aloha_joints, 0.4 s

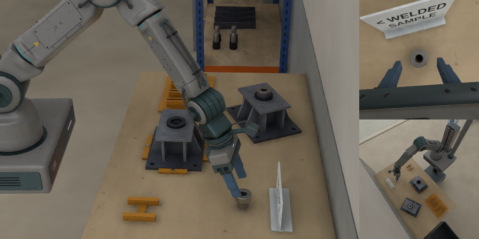R joints -4 44 -23 102 45 21 -37, 644 -136 74, 34 -9 -94, -23 -97 1, 68. Torso joints 585. Base. Camera 564 -1231 935, -5 85 -53, 100 3 -4
[-0.075, 0.775, -0.410, 1.774, 0.791, 0.364, -0.650, 0.61, 0.585, 0.000, 0.000, 0.000]

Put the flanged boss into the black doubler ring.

[-0.032, 0.842, -0.355, 1.734, 0.815, 0.320, -0.674, 0.61, 0.585, 0.000, 0.000, 0.000]
